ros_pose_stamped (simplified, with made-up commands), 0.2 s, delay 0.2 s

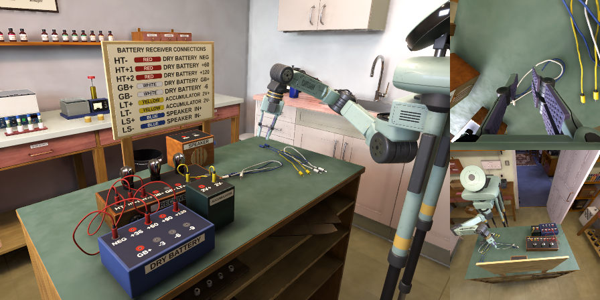R 663 158 128, 16 17 -97, -77 -59 -23, 25. Base. Camera -72 1071 482, 68 -64 -35, -68 -73 1
pose: {position: {x: 0.6627, y: 0.1584, z: 0.1278}, orientation: {x: -0.892, y: 0.438, z: -0.033, w: 0.111}}
gripper: {position: 0.0247}
base: {forward: 0.0000, left: 0.0000, turn_left: 0.000}

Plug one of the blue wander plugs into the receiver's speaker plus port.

pose: {position: {x: 0.7187, y: 0.0650, z: 0.0885}, orientation: {x: -0.959, y: 0.280, z: -0.024, w: 0.047}}
